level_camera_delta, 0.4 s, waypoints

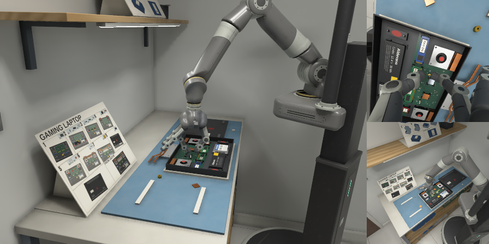R 51 509 1162, 0 100 0, -100 0 -1, 13, tips 0 -19 176, 30 124 158, 0 17 178, -30 122 159. Base. Camera 593, 1 32 95, 100 -2 0

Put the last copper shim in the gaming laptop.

R508502338500458500499t500500500i500501499m500500500r500503497 B500500500
